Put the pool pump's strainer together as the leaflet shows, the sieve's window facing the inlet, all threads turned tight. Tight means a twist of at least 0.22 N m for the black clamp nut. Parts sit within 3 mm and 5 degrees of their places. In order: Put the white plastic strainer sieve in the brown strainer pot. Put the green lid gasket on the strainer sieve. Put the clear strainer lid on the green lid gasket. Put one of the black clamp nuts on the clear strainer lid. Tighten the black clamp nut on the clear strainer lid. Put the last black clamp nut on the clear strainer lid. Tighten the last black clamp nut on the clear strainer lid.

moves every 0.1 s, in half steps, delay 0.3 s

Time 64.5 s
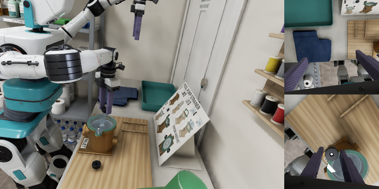C524 R473612445500600500569500427044e454539372 L497535529500600500511500401128e435503552

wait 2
R500500500500544500500e497490499
R500500500500588500500
R500500500500602500500
R500500500500602500500e496484502
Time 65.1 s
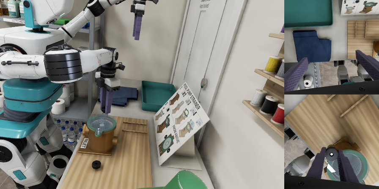C524 R473612445500600500569500427030e454539372 L497535529500600500511500401128e435503552

R500500500500604500500
R500500500500604500500
R500500500500604500500e496482504
R500500500500604500500
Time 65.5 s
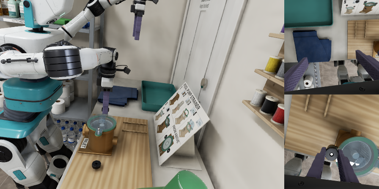C524 R473612445500600500505500400030e453536372 L497535529500600500511500401128e435503552

R500500500500604500500
R500500500500604500500
R500500500500604500500e496480504
R500500500500604500500
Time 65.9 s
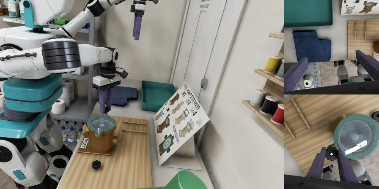C524 R473612445500600500433500426030e453533373 L497535529500600500511500401128e435503552

R500500500500604500500
R500500500500604500500e494480505
R500500500500602500500
R500500500500600500500
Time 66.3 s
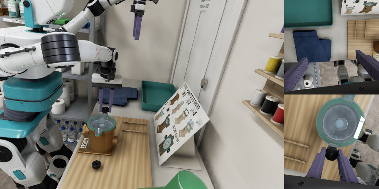C524 R473613445500600500400500494030e452529374 L497535529500600500511500401128e435502552

R500500500500586500500
R500500500500568500500e494482505
R500500500500550500500
R500500500500538500500
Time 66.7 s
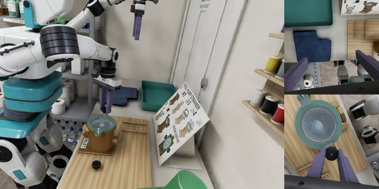C524 R473613445500600500424500565030e451526375 L497535529500600500511500401128e435503552

R500500500500522500500
hold
hold
R500500500502502499518
